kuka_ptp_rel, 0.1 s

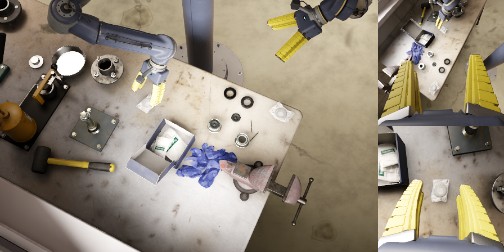R joints 94 21 -118 116 -157 107 103, 570 -138 80, 44 -32 -84, -59 -81 0, 79. L joints 28 58 8 124 -104 107 -66, 446 317 335, 26 -75 -60, -96 -23 -14, 110. Camera 1216 181 1541, -34 -9 -93, -12 99 -5

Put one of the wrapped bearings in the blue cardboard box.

R: GRIP(78.1)
L: GRIP(78.1)
